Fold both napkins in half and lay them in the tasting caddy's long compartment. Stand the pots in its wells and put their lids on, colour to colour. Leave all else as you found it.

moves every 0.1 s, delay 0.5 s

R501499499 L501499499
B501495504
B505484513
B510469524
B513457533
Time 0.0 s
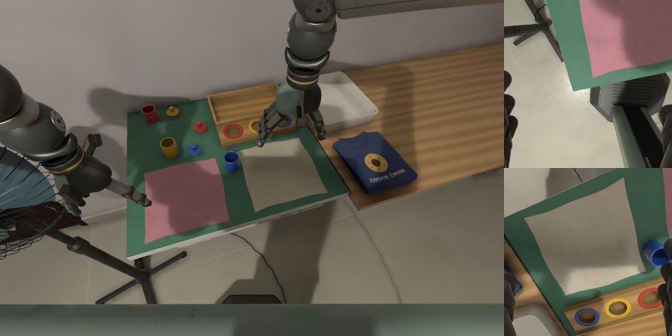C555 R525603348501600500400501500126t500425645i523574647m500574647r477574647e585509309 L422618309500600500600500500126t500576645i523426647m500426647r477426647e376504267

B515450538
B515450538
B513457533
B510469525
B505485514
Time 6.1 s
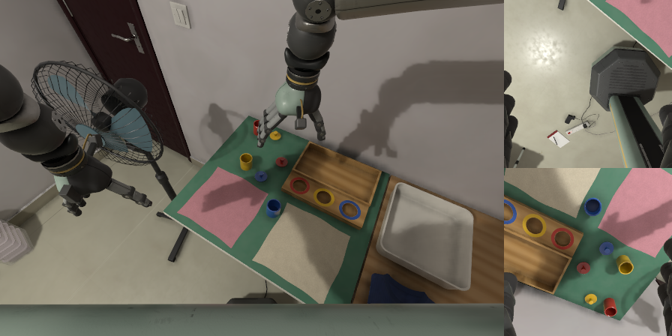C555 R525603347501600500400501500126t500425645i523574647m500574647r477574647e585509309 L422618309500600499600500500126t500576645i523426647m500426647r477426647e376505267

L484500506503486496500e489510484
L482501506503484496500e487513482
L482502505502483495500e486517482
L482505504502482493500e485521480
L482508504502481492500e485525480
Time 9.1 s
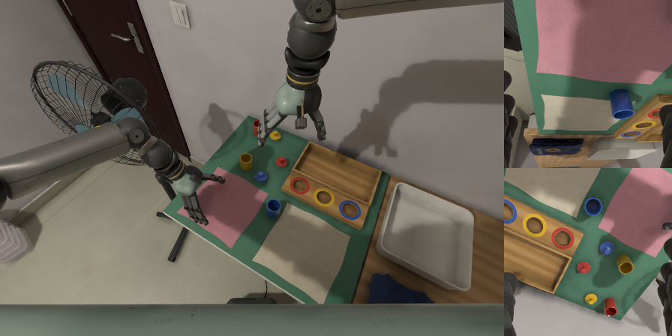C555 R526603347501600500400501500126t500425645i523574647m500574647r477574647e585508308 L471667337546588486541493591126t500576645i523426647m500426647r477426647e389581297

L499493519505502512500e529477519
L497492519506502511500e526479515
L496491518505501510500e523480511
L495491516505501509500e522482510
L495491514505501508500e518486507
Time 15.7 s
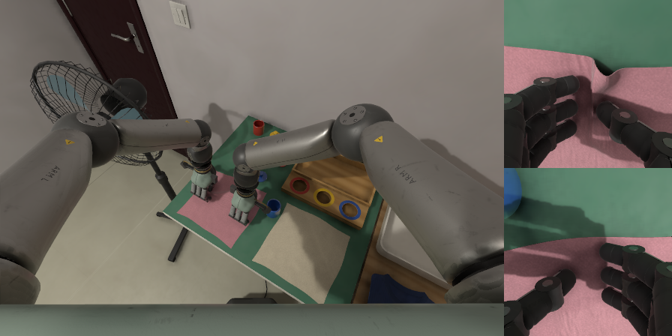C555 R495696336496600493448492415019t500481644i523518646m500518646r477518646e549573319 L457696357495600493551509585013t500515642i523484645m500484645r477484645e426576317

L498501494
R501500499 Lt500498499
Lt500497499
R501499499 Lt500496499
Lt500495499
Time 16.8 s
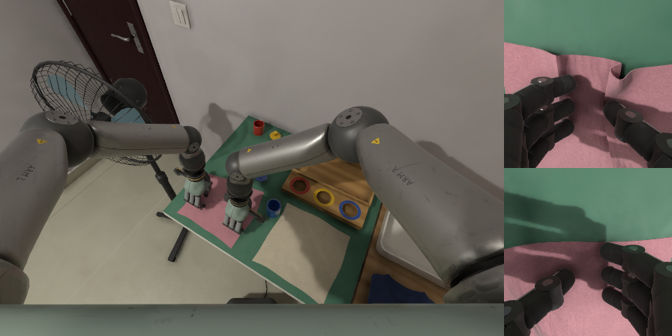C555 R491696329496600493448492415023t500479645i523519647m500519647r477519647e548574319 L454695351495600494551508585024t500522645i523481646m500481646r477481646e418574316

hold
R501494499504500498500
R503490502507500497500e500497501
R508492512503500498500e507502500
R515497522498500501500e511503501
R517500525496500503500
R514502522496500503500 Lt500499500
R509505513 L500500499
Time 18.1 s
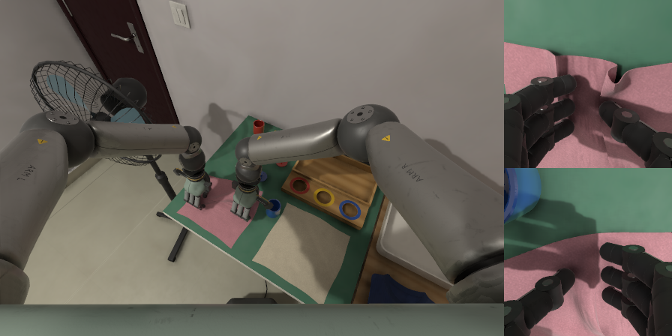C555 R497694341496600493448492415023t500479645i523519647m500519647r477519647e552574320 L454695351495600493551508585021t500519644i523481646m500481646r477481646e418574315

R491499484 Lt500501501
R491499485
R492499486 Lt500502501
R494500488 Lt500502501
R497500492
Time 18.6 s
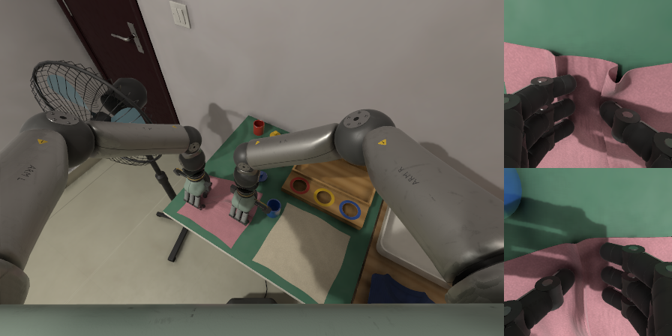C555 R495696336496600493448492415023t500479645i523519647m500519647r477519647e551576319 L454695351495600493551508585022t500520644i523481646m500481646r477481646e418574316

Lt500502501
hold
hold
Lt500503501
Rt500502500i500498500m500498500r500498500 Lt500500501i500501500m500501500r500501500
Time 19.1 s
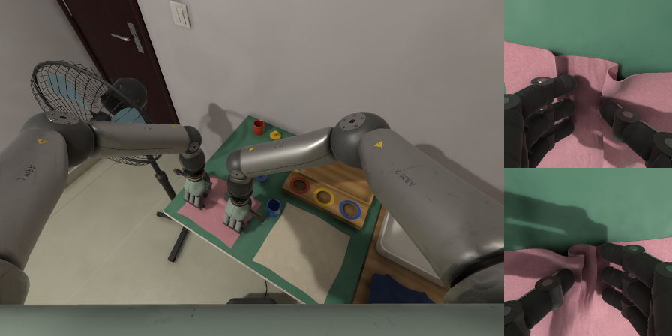C555 R491696330496600493448492415023t500478645i523519647m500519647r477519647e550577319 L454695351495600493551508585022t500520645i523481646m500481646r477481646e418574316

R501499500502500499500t500505500i500495500m500495500r500495500 L501500501502500499500t500496500i500504500m500504500r500504500
R502498500504500498500i500495500m500495500r500495500 L502499502504500498500
R501498500504500498500t500505500i500494500m500494500r500494500 L502499502504500498500t500495500i500504500m500504500r500504500
R501499500503500498500t500505500i500494500m500494500r500494500 L502499502503500498500t500496500i500504500m500504500r500504500
R501500499502500498500t500505500i500494500m500494500r500494500 L502499501502500498500t500496500i500504500m500504500r500505500
R501500499502500499500t500505500i500494500m500494500r500494500 L501499500502500499500t500496500i500504500m500504500r500505500
Rt500505500i500494500m500494500r500494500 L501499499t500496500i500505500m500505500r500505500
Rt500505500i500494500m500494500r500494500 Lt500496500r500505500
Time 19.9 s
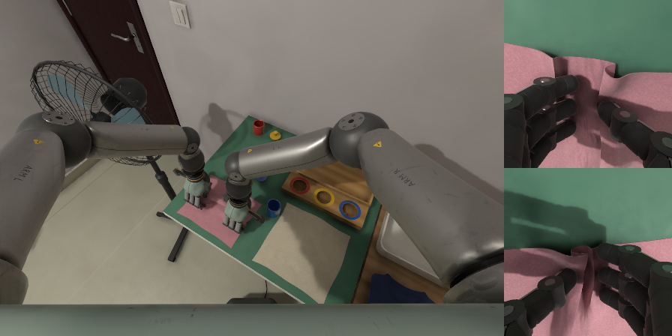C555 R491696330497600496448495415016t500482645i523516647m500516647r477516647e549577319 L454695352497600496551505586016t500518645i523483646m500483646r477483646e416574315

Rt500505500i500494500m500494500r500494500 Lt500495500i500505500m500505500r500505500
Rt500506499i500494499m500494499r500494499 Li500505500m500505500r500506500
Rt500506499 Lt500495500i500505500m500505500r500506499
Rt500503499i500498499m500496498r500499499 Lt500495500i500505500m500505500r500507499
Rt500506497i500497499m500494497r500498499 Lt500494500i500505500m500506500r500507499
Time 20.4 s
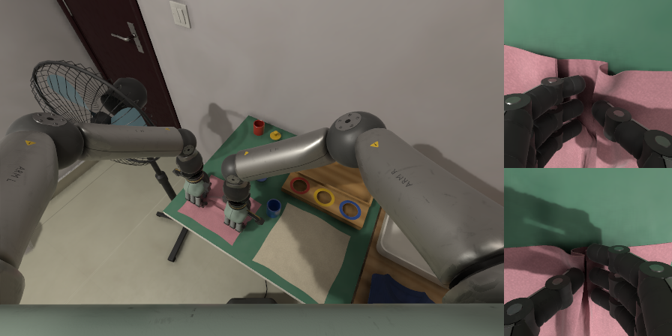C555 R491696330500600500448500414002t500488645i523508647m500508647r477508647e548576318 L455696353499600500552501586006t500512645i523489646m500489646r477489647e414574314

Rt500509496i500496499m500492497r500496499 Lt500497499i500501500m500503499r500503499
Rt500511495i500495498m500491496r500495498 Lt500493497i500502499m500506498r500506498
Lt500489495i500504498m500508496r500508496
Lt500488494i500505498m500509496
Lt500489495
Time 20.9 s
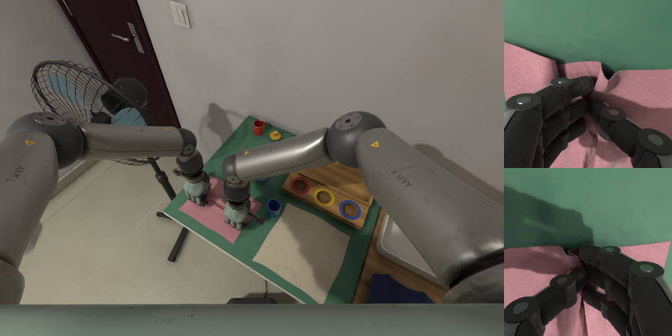C555 R491696330500600500448500415000t500491646i523502647m500506648r477501646e548576319 L455695353499600500552500586000t500508646i523496647m500493648r477493648e414574315

hold
hold
R500494499 L500494498r500501500
R500487499 L501487498
R500482499 L502482499
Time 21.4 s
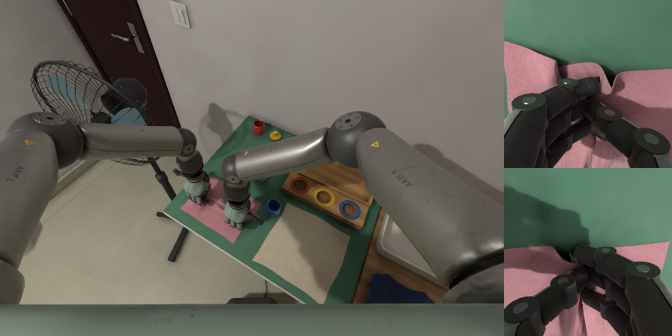C555 R491696330500600500448500414000t500492645i523498645m500506648r477500646e548576319 L455695353499600500552501586000t500504644i523501645m500494648r477500645e414574314

R500481499e499486504 L502481498
R500483500e499487503 L502483498
R500486500 L502485499
R501492499 L501492499
Lt500502501i500494502m500504498r500494502
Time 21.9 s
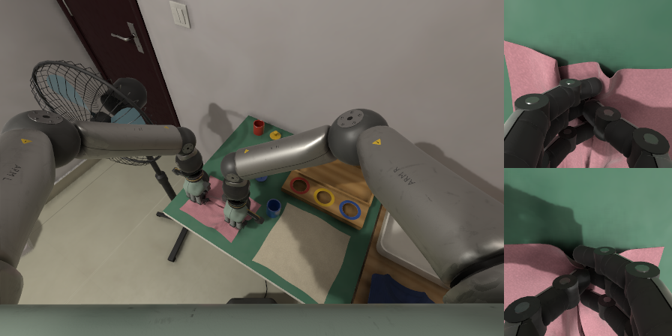C555 R491692330500600500448500415000t500494645i523497645m500506648r477497645e549573319 L455692352499600500552500586000t500504644i523502645m500492649r477502645e412571314

hold
Rt500501500i500506502m500497498r500506502 Lt500501500
Lm500505498
Ri500505501m500496498 Lt500498499r500499500
R501500499t500501499i500503500 Lr500501500
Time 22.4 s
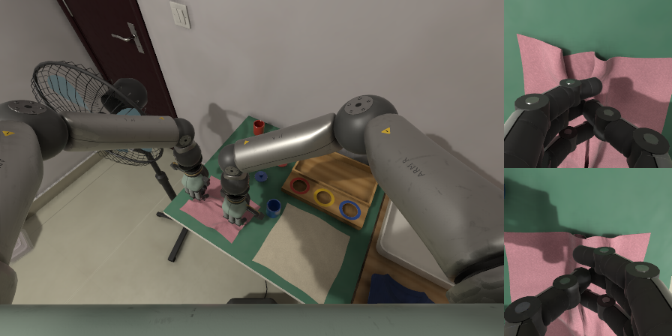C555 R491686330500600500448500414000t500494644i523497645m500507648r477497645e550569321 L455686352499600500552500586000t500504644i523502645m500492649r477502645e411568315

L502499499m500505498r500501500
Rr500501500
Rt500503499i500499500m500495498
Ri500499500
Rr500500499
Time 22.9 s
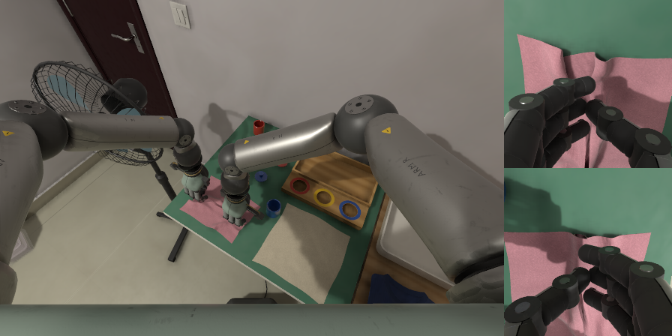C555 R491686330500600500448500415000t500493645i523502646m500508648r477502646e550569321 L455686352499600500552500586000t500506645i523497646m500492648r477496646e411568314

hold
hold
hold
Rr500500501
hold
Rt500502499m500496498
hold
Rt500501499
hold
Rt500502499
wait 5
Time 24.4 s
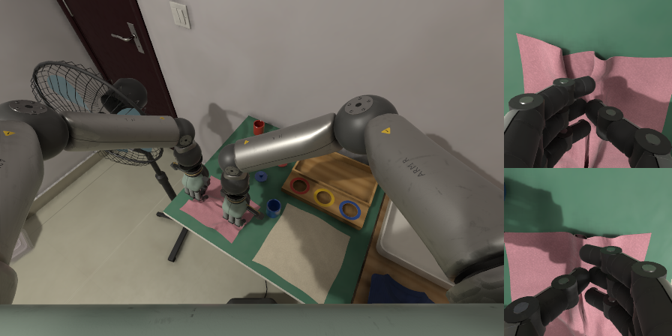C555 R491686330500600500448500415000t500493644i523502646m500507648r477503646e550569320 L456686352499600500552501586000t500506645i523497647m500492648r477497646e411568315

hold
hold
hold
Lm500504498
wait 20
Rt500502499 Lt500499499
hold
hold
Lt500498499
Li500501500
hold
hold
hold
hold
R502500500501500499500 L501499500501500499500
R506501506502500498500t500499499i500502500m500499499r500502500 L505501506502500498500t500500499i500498500m500502499r500498500
R510503513504500498500t500493500i500509501m500505499r500508500 L509503514504500498500t500507500i500491500m500496499r500492500
R516507521507500497500t500487500i500514500m500510499r500514500 L515506525507500496500t500514500i500486500m500491499r500486500
R520510526508500495500t500486501i500515501m500513500r500514501 L518509530509500495500t500514500i500486500m500488499r500486500
R515514519506500496500m500510500r500510500e497512497 L513513522507500497500i500490500
R506517508503500498500t500495500i500506500m500505500e499520495 L506516510i500494500m500495500e515511501
R502516501 L502515501501500499500
R501511500501500500500 L501510500
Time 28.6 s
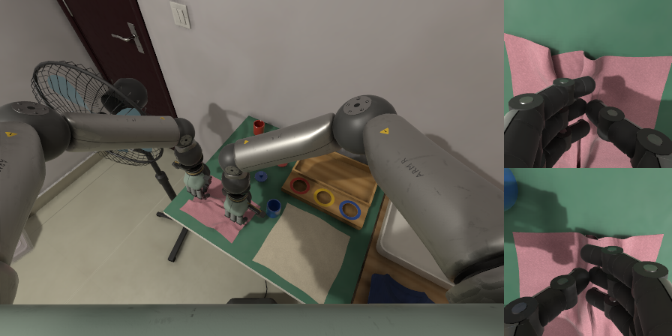C555 R493687334502600503448504415000t500491644i523505646m500508647r477505646e550569321 L457687356501600503552497586000t500508644i523496646m500491648r477495646e412569315

R503506503m500499500 L502506502
R506501507 L505501506
R508501511 L507501510
R509502513 L508501512m500502500
R509502513 L509502512m500504500
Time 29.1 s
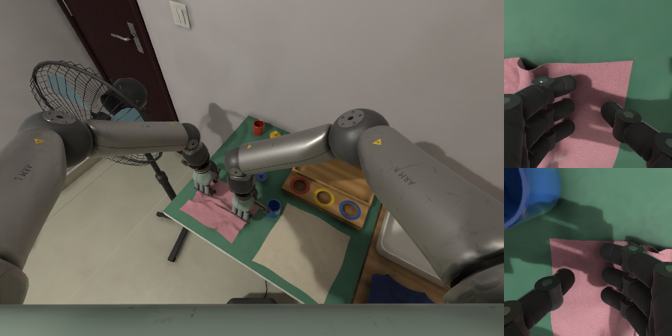C555 R499695342508599511449514415024t500479645i523519646m500520647r477519646e548577318 L463695366507599512551486585023t500521644i523481646m500480647r477481646e418575315

R509502512 L509502512m500506499
R510502513m500494499 L508501511m500506500
R511502514 L507501511m500503500
R511502513m500492499e506507498 L508501511
R510502512m500493499 L508501511
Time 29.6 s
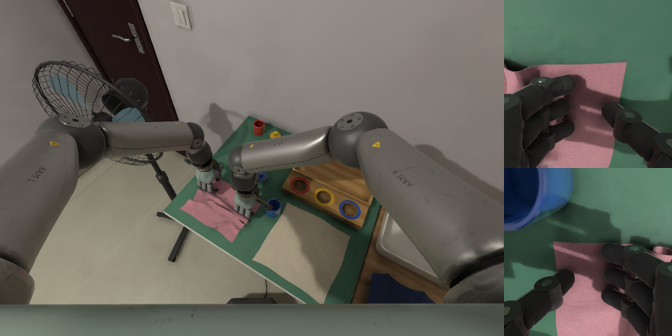C554 R501696347507599511449513415027t500479645i523520646m500523647r477519646e549576320 L465696371507599512551487585026t500522644i523481646m500478647r477481646e425577317

R510502512i500498500m500495500 L508501511
R510502512i500495500m500501500 L507501510501500500500
R509502512i500494500 L507501510
R508502511i500493500m500503500 L506501509m500504499
R507502507i500492500 L504501505
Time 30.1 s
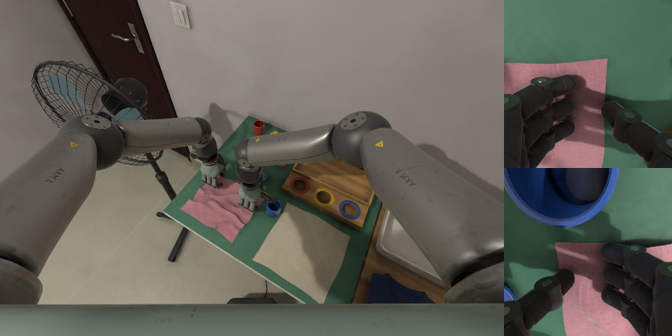C555 R504696352507599511449513415024t500479645i523521646m500520646r477519646e551577319 L468696376507599511551487585025t500522644i523481646m500479646r477481646e431578318

Ri500491499
Ri500490499 Lm500501500
L500500499m500499501r500499501
R502502501i500493499
Li500500501
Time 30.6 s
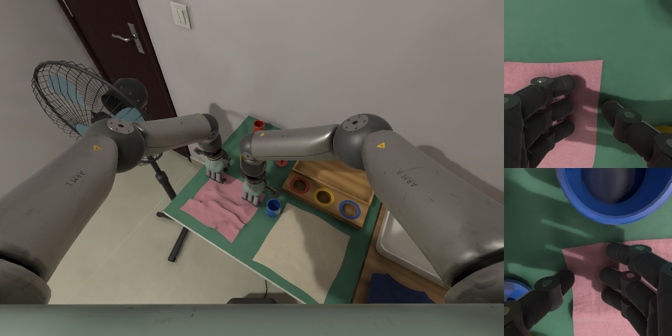C555 R508696358507599511449513415022t500479645i523524647m500519646r477519646e551578319 L472696382507599512551487585024t500522644i523481646m500480646r477481646e440580318

Ri500497500m500500501
Ri500502501m500500501r500500501 Lm500499500
Ri500505501 L500502499
R502502501r500500501 L501503500m500499500
R503502503502500499500i500504500 L503503504501500499500i500501500
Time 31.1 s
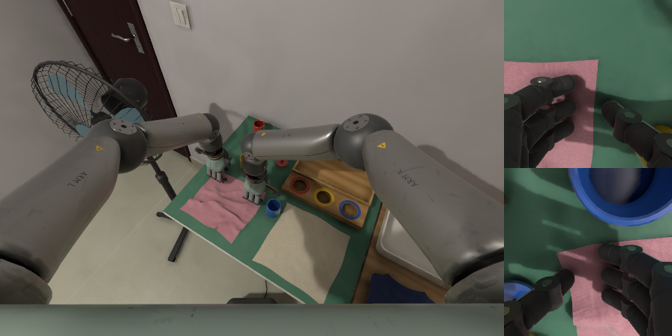C555 R508696358507599511449513415023t500479645i523516646m500519646r477519646e552578319 L472696382507599512551486585022t500522644i523480646m500481647r477481646e440580318

R504502504i500504500 L505503507502500499500
R505502506502501498500 L506503509503500499500
R505502507503501498500i500501500m500498500r500499500 L507503511504500498500r500505500
R506502507 L507504511r500509500
R506503506502500498500m500499500r500496499 L507504509503500499500r500511500
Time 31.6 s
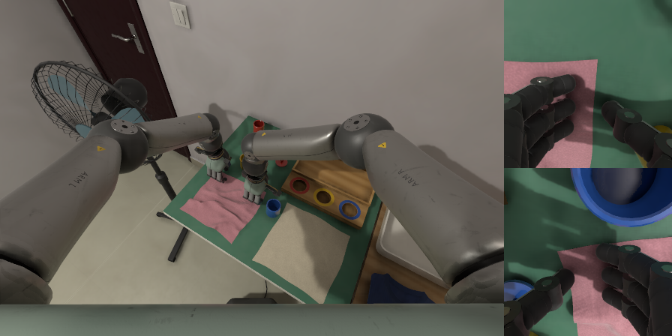C554 R508696359507599512449514415024t500479645i523517647m500520647r477520647e552578320 L472696382507599512551486585023t500522644i523479647m500481647r477480647e441581318

L505504506r500513499
Rr500495499 Lr500513499
Ri500498500r500497500 L502504502r500512498
R503502501r500500501 Li500499500r500509499
Rr500501500
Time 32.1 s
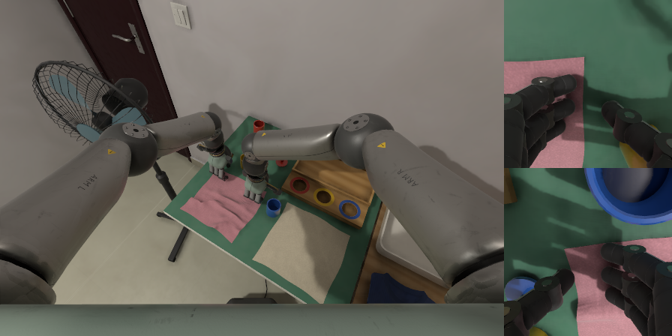C554 R510696362508598515449517416023t500479645i523520647m500519647r477523647e552578320 L475695387509599514551483584023t500522644i523481647m500481647r477472647e447583318

Ri500497501r500501500 Lr500497500
Lr500494500
R503497501i500497500 L501497500m500502500
R503490501i500496500 L500489499r500496500
R496487493498500502500i500499500 L495487491498500501500m500501500
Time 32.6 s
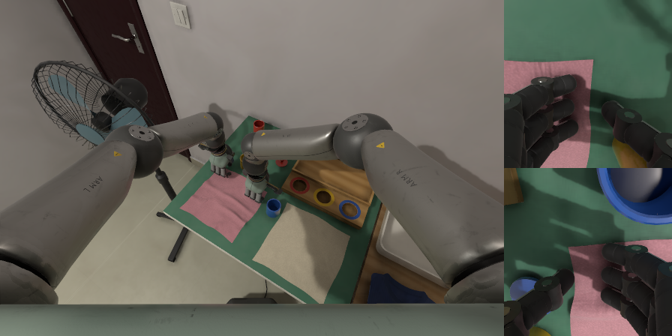C554 R510696362510598516449518416023t500479645i523521646m500520647r477519647e551578319 L475696388509598516551482584024t500522644i523480647m500480646r477487646e447583317

R489490480494500504500 L488490478494500504500r500499501
R484496470490500506500i500501500 L482496467490500506500
R481502466488500508500 L478501461488500507500
R482505469489500507500i500501500 L479504465488499507500
R485505475490500506500 L484505471490500506500
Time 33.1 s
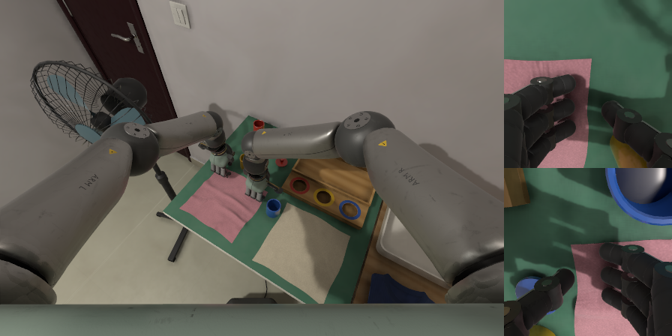C555 R510693361510598515449518416023t500479645i523518647m500519647r477519647e553575319 L475693387509598516551482584023t500522644i523480647m500481646r477481646e441579317

R491506484494500504500 L491506481493500504500
R497509492497500502500 L496509491
R498508494 L497507493
R496503492 L495503490
R494502488t500500501 L492503486t500499501
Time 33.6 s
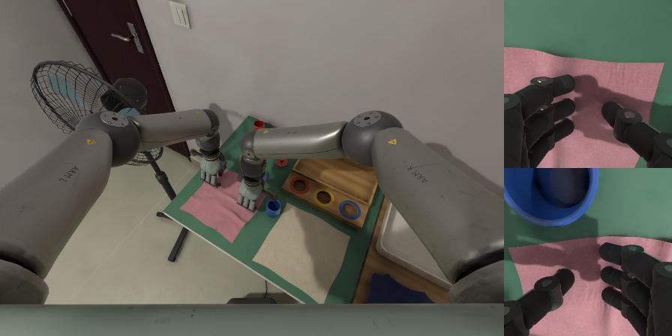C555 R501693346498600497448496414023t500479645i523519647m500519647r477519647e555578319 L465693370498600497551504586023t500522644i523480647m500481646r477481647e438577318

R492502485 L491503484
R491502484 L490504483t500495500
R491502484t500504500 L490504483
R492503484 L489504482t500492499
R491503483t500506499 L489504482t500492499
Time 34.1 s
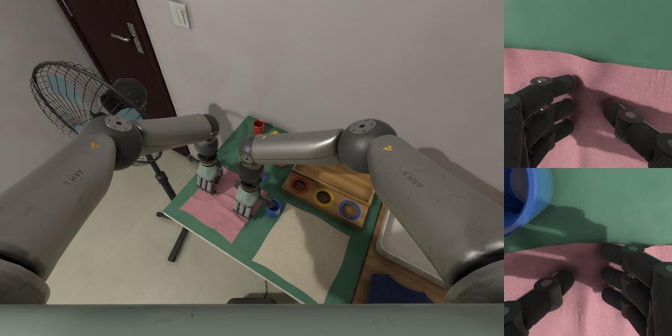C555 R497696341495600493448492415024t500477645i523519647m500519647r477519647e554580318 L462696365496600494551508586026t500524645i523480647m500481646r477481647e435578318

R491503484 L490504483t500491498
R492503485t500507499 L491504484t500491498
R495503488t500507499 L493504488t500491498
L496504492
R499502495t500506499
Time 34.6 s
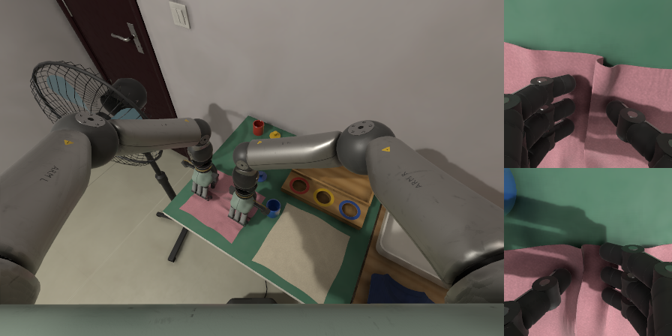C555 R494696335496600494448492415026t500475646i523519647m500519647r477519647e553581318 L458695359496600494551507586027t500525646i523480647m500481646r477481647e425576317

hold
hold
R500501497501500499500t500505499i500498500m500498500r500499500 L498502495500500500500t500496499i500501500m500501500r500502500
R500499497503500498500t500506500i500495500m500495500r500496500 L498500496502500499500t500499500i500505500m500504500r500505500
R500499498504500498500i500494500m500494500r500495500 L499500497503500498500t500501500r500506500
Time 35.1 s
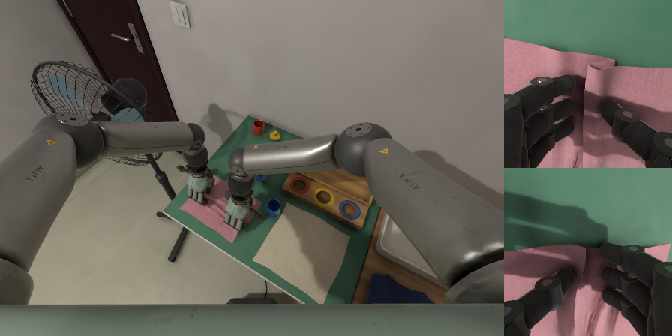C555 R492696331496600494448492415023t500479645i523519647m500519647r477519647e553582317 L456696355496600494551507586021t500520645i523480647m500481646r477481647e421576316

R501499500503500498500t500505500i500494500m500494500r500495500 L500500499503500498500i500505500m500505500r500506500
R501500500502500498500t500505500i500494500m500494500r500495500 L501500500503500499500i500505500m500505500r500506500
R501500500502500499500t500505500i500494500m500494500r500495500 L501500500503500499500i500505500m500505500r500506499
Rt500505500i500494500m500494500r500495500 Li500505500m500505500r500502499
R501500499501500500500t500505500i500494500m500494500r500495500 Li500506500m500505500
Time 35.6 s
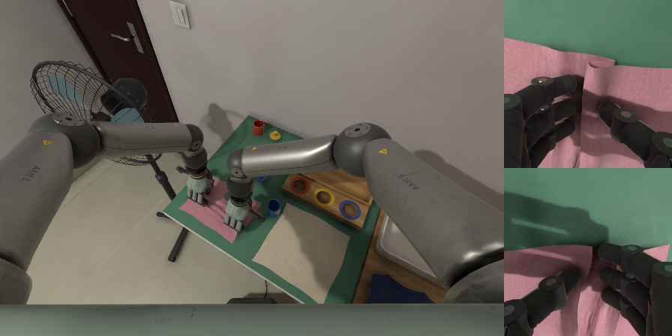C555 R491696331498600496448496415015t500484645i523516647m500516647r477517647e552582317 L456696354497600496551505586018t500519645i523483647m500483646r477483647e418575315

Rt500505500i500494500m500494500r500495500 Li500506500m500505500
Rt500505500i500493499m500493499r500495500 Li500506500m500505500
R501500500t500506499i500494499m500497499r500495500 Li500507499m500505500
Rt500502499r500495500 Li500502499m500505500
Rt500504498i500499500m500495498r500499500 Lm500505500
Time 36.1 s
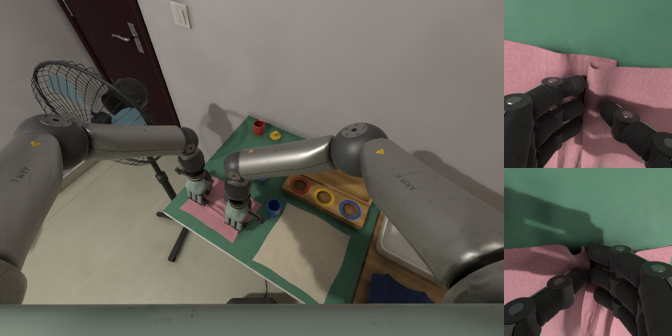C555 R492696331500600500448500414000t500490645i523508647m500508647r477510647e551582317 L456696355500600500551500586013t500520645i523490647m500490647r477487647e416575315

Rt500507497i500498499m500492497r500499499 Lt500498500i500502499m500501499r500501500
Rt500510495i500497498m500490496r500498498 Lt500495499i500504499m500503498r500503499
Rt500512495i500496498r500497498 Lt500492497i500506498m500503497r500504498
Lm500503499
Lt500494498i500503499r500503499
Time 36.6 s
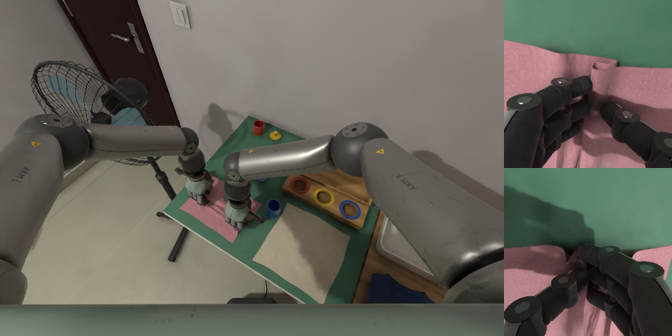C555 R492696331500600500448500414000t500492646i523501647m500508648r477504647e551582317 L456696355499600500551500586007t500520645i523495647m500495647r477487646e416575315

Lm500503499r500502500
hold
Li500501500
Lt500496499m500504499r500501500
Li500501500
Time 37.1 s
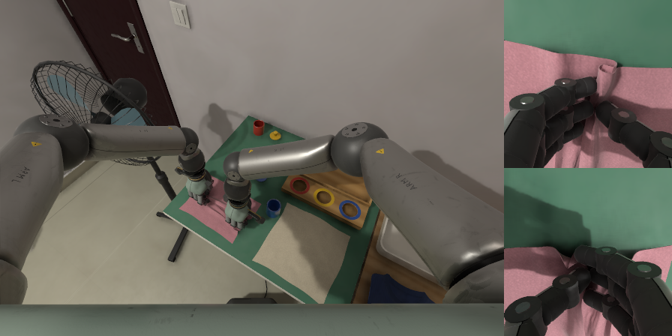C555 R492696331500600500448500414000t500494645i523497645m500509649r477501645e551582317 L456696355500600500551500586000t500515643i523500645m500497646r477491645e416575315

L500500499
Lt500495499i500501500m500505498r500501500
hold
Li500501500
Lt500495498i500502500r500501500
R500497498e497496501 L500497499
R500491499 L500491498m500506498
R500485499 L501485498t500495498r500501500
R500482499 L502481498
R500482499 L503481499t500495498
R501484499m500489496 L502484498
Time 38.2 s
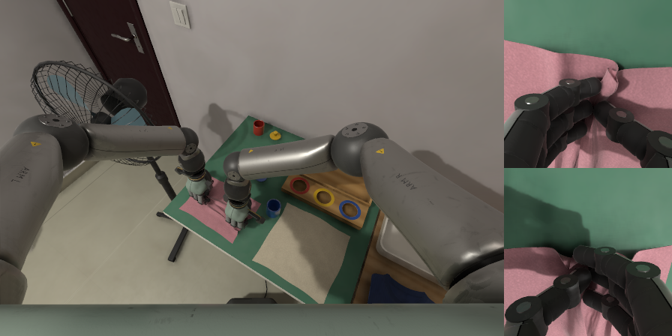C555 R492696331500600500448500415000t500494645i523497645m500509649r477501645e551582317 L456696355500600501551500586000t500514644i523502645m500497647r477494645e416575315

R501489500 L501489498
Rt500497501i500507502m500495498r500504502 L501494499t500495498
R500498499
hold
Rt500501499r500501500
